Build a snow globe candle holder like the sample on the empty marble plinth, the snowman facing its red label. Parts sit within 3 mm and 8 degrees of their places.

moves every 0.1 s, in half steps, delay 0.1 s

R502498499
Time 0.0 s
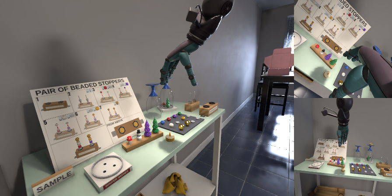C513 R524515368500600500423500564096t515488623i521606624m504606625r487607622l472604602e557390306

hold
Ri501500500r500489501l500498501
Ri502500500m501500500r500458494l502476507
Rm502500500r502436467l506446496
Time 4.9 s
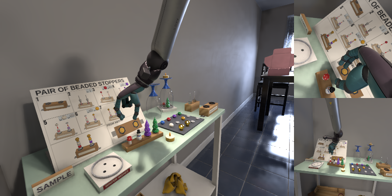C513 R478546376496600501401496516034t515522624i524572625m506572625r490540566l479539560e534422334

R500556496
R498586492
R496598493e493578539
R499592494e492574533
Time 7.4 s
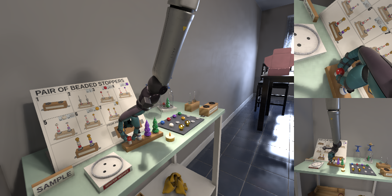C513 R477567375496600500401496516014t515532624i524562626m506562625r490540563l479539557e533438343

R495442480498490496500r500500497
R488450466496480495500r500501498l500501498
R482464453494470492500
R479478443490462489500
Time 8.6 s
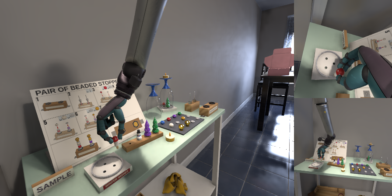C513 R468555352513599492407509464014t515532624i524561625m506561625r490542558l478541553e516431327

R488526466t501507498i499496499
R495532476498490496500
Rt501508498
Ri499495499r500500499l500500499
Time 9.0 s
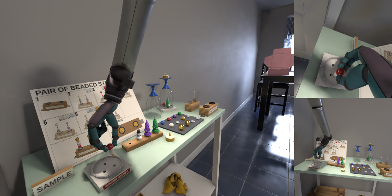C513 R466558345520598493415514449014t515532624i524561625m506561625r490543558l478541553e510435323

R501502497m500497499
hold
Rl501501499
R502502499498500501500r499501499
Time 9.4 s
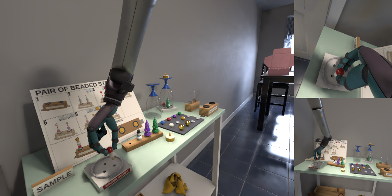C513 R465559345520598493415514449014t515532624i524561625m506561625r490542557l478541552e510436324

R504518500496500502500
R505534502493500504500
R504534503
R503526501
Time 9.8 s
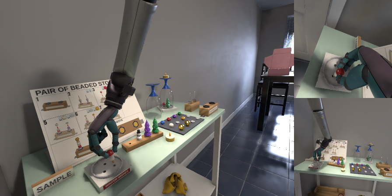C513 R466563345519598490415512449014t515532624i524561625m506561625r490543556l478542551e510438325

R504514500500500509500
R510508497504500518500
R516506497506502526500
R518506496509502531500
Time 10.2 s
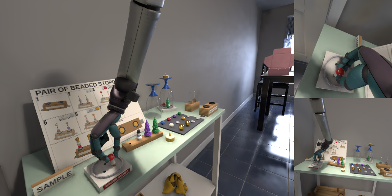C513 R466566345513599491414507449014t515532624i524561625m506561625r490543556l478542551e512441328

R518512496508500530500
R514512497506500526500
R510510497e525510523
hold
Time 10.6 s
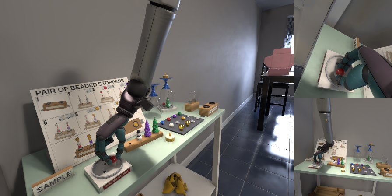C513 R468568344497600495414495449014t515532624i524561625m506561625r490543556l478542551e521440336

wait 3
Rt500506498m500498499
Rt500502500i500499500m500499500
Rt500499500i500501500m500501500
Rt500497500i500504500m500503500
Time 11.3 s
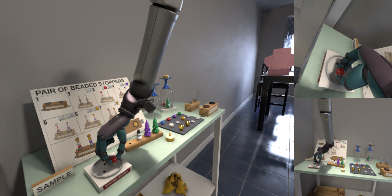C513 R468568344495600495414493449015t515531624i524561626m506561625r490543556l478542551e522440337

Rt500495500i500505500m500506500
Rt500492500i500509500m500509500r500498503l500498502
Rt500495500i500506500m500507500r500499503l501497503
Ri500503500m500503500r500498506l501498506
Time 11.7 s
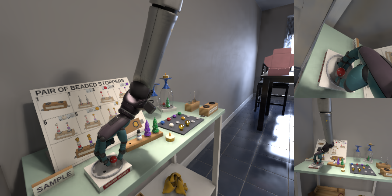C513 R468568344495600495414493449028t515525624i524568626m506568625r490542558l478541552e522440337

R502494499r500499504l500499503
R502478499r500500502l500500502
R504462503r500500502l500500502
R510452515500510500500
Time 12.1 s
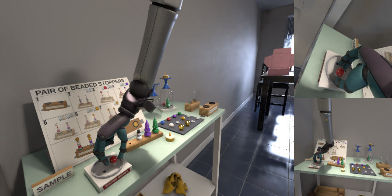C513 R468567344495600495414493449031t515524624i524569626m506570625r490541562l478539556e522440337

R519454531500522500500r500500502
R528460549500534500500r500500502l500500502
R534468559502542499500
R536472569502546499500
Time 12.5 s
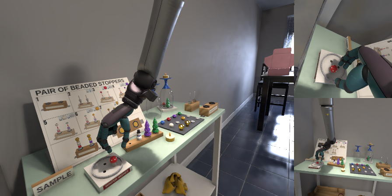C513 R471559350495600496408494460031t515524624i524569626m506570625r490541565l478539559e526433336

R539474570502550499500r500499501e538474508
R538474573502550499500l501500500
R539476570502550499500
R538476573502550499500
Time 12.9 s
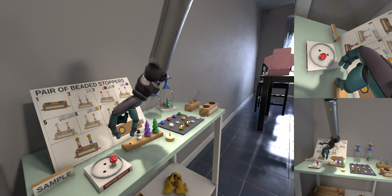C513 R477555362495600498401495487031t515524624i524569626m506570625r490540566l478539559e533428338

R539476570502550499500
R539474570502550499500
R535474567502548499500
R530480557502540499500
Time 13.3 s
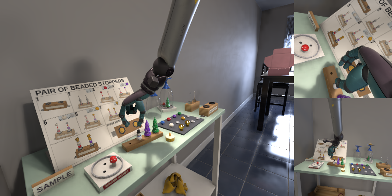C513 R483551374495600500401495516031t515524624i524569626m506570625r490540566l479539559e539425339

R524484544502530499500
R515490526502518499500
hold
R504498503500504500500
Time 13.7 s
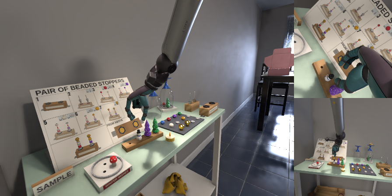C513 R486549381496600501405495532031t515524624i524569626m506570625r490540566l479539559e543423339

hold
hold
hold
R501516497t501502500i500498500m500499500e491514504
R500536496t501506499i500496499m500497499r500500498l500500498
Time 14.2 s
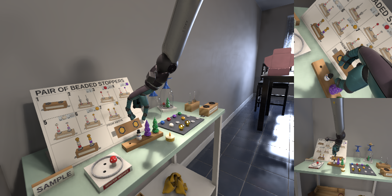C513 R486549381496600501406495533031t515524624i524569626m506570625r490540566l479539559e543423339

R500556496t500502500i500498500m500499500r501500500l500500501
R501564497t500505499i500497499m500498499r500500499l500500499
R502560499t500499500i499500500m500500501r500500501l500500501
R501548497t500504499i500498499m500498499r500500499l500500499
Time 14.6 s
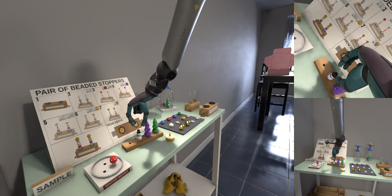C513 R486557381496600501406496533025t515527624i524567625m506568625r490540565l479539559e542428342

R501528497t500499500i500501500m500501500r500500501l500500501
R501512497t500504500i500498500m500499500r500500499l501500499
Rt500503500m500499500r500500497l501500497
Rr500500497l501500497
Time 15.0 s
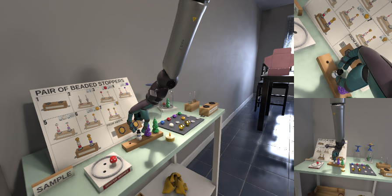C513 R486563381496600501406496533022t515529623i524566625m506567624r490540565l479539559e541434345

Rt500497501i500501501m500499501r500500502l500500502
Rr500500502l500500502
Rt500502501i500496501m500496501r500500503l500500503
Ri500494500m500495500l500500501
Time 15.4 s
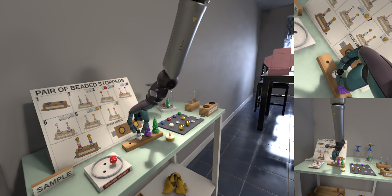C513 R486563381496600501406495533021t515529624i523565626m506566625r490540565l479539559e541434345

Rt500505500i500493500m500494500
Rt500505500i500493500m500494500
Rt500505500i500494500m500494500
Rt500505500i500493500m500494500
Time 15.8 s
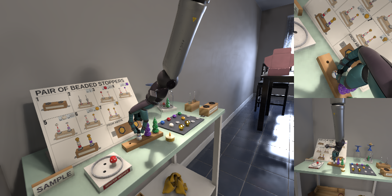C513 R486563381496600501406495533010t515534625i523558626m506560626r490540566l479539560e541434345

Rt500501499i500496499m500499499
Rt500505498i499496498m500497498r500501499l500500499
Rt500507497i499496497m500496497r500500497l501500497
Rt501509498i500499499m500495499
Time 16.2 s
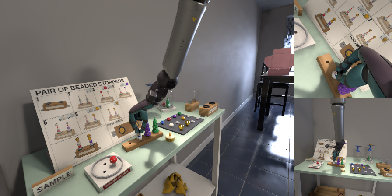C513 R486563381496600501406495533005t515534625i523552626m506557626r490540566l479539560e541434345

R501488497m500496499r500500497
R501470497t501507498r500500497l500501498
R498452492499496498500m500495497r500501498
R491440482499490498500t501505499i499497499m500494497
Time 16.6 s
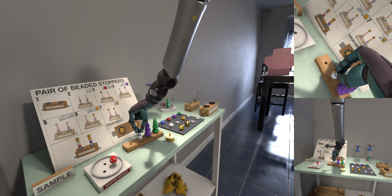C513 R486562381496600501406495533004t515537624i524553626m506558627r490540562l479539556e541432344

R481440469496480497500
R471452454495468494500t501506499r499501499l500500499
R463464442492458493500
R459470435491454491500t501507498
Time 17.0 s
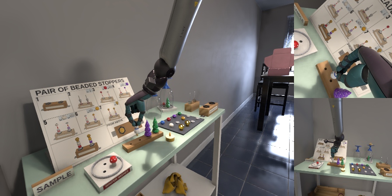C513 R484552377497600500403497524004t515536625i524553626m507557626r490541561l479540555e539425339

R458474432491452491500r500500499
R458478432491452491500
R458484432491452491500l500501499e442502464
R457488430493452490500e440508465
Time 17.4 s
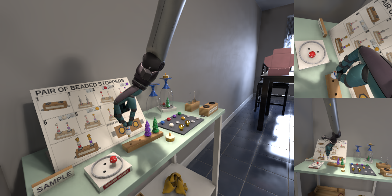C513 R476548366503600495400502497003t516536625i524553626m507556626r490541560l478540554e531423333

R455494431493452490500r500501499
R453500427495452489500
R454504429495452489500
R453508427497454488500
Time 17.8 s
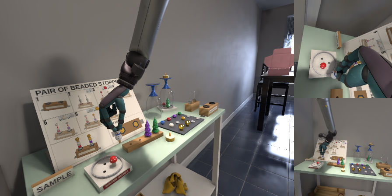C513 R469547355510599493405507470003t516536625i524553626m507556626r490542559l478541554e521424327

R458512432497454488500t500507498r500500499
R462516441497454488500
R470524452496462493500t501508498l501500499
R479536466e465542488
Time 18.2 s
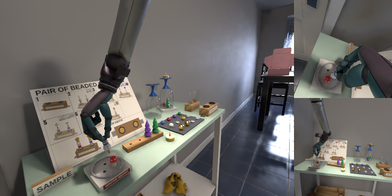C513 R462549343518598495417513445003t516536625i524553626m507556626r490542559l478541554e513429322

R489538477499490498500
R496526487
R499512494
hold
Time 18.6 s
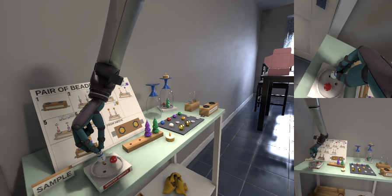C513 R459555339521598496424514437003t516537625i524553626m507557626r490542558l479541553e508434320

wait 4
R503498501
hold
hold
R506516499501490506500
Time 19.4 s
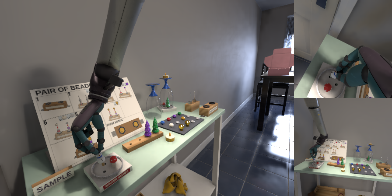C513 R458555339521598496424514437003t516537625i524553626m507556626r490542558l479541553e508435320

R510532497503480512500
R507536496503482512500
R504526498
R506514499502496513500
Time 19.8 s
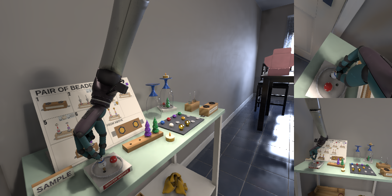C513 R459560338516599499429511431003t516537625i524553626m507556626r490542558l479541553e508437323

R513508500503498519500
R521506498502500528500
R523506497502500532500
R523510497502500530500
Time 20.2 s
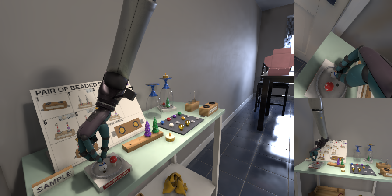C513 R460562338505600500428504430003t516537625i524553626m507556626r490542558l479541553e512437327

R520512499502500526500
Rt499508497
hold
hold
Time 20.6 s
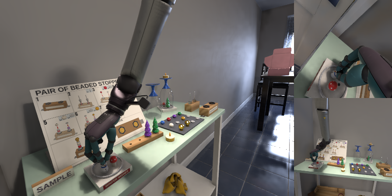C513 R462563338492600501429495430003t516537625i524553626m507556626r490542558l479541553e521437334

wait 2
Rt500504499i500498499m500498499
Rt500501500i500501500m500500501
Rt500498500i500502500m500502500
Rt500496500i500504500m500505500
Rt500489500i500512500m500511500r500500502l500500502
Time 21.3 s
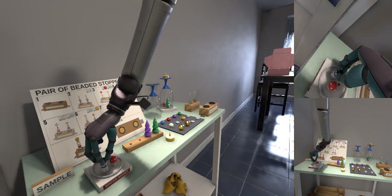C513 R463563338492600501429495430006t516535625i524555626m506557626r490542558l479541553e521437335

Rt499491500i500514500m500512500r500498503l500499504
Rt499495500i499511499m500507500r500497504
Ri499503500m500501500r500498504l500500503
Ri500499500r500500502l500500502
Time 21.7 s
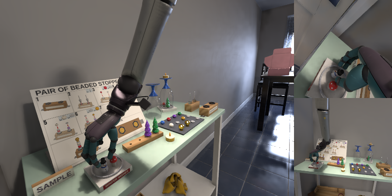C513 R463563338492600501429495430027t515527625i524568625m507568625r490539562l479540556e521437335

Rr500500502
R502488499m500499500r500500502l500500501
R502470499r500500502l500500501
R510460511500506500500
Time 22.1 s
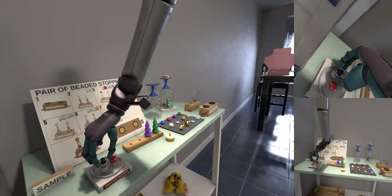C513 R463563338492600501429495430025t515527625i524567626m506567625r490539565l478540558e521437335

R527462531500518500500r500501501
R543472552497530499500l501499501e537472511
R554478569497538499500e545478518
R560482577497544499500e547480519
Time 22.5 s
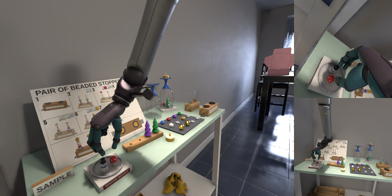C513 R467557344492600501421495438025t515527625i524567626m506567625r490540566l479540559e525432335

R562484581497546499500
R565484582499546498500
R563484583499546498500
R563484583499546498500
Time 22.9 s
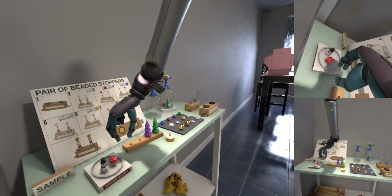C513 R477554357493600502408495461025t515527625i524567626m506567625r490540566l479539560e534428338

R564486580497546499500
R565486582497548499500e541490511
R563484583497548499500e538490508
R563484583497546499500e535490507
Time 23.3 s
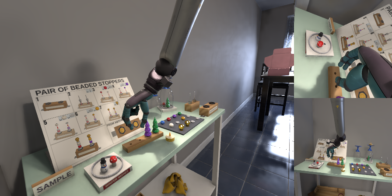C513 R487552371495600502401495487025t515527625i524567626m506567625r490540566l479539560e542426341

R562484581498546501500e533492508
R562484581498546501500e530494507
R562484581497546499500
R555486571497542499500
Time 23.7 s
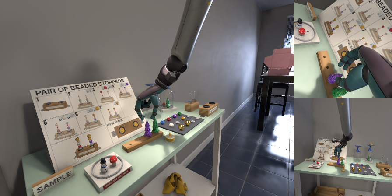C513 R497550385495600501401495514025t515527625i524567626m506567625r490540566l479539560e548425342

R546488558499534498500
R532492538500524500500
R517494521
hold
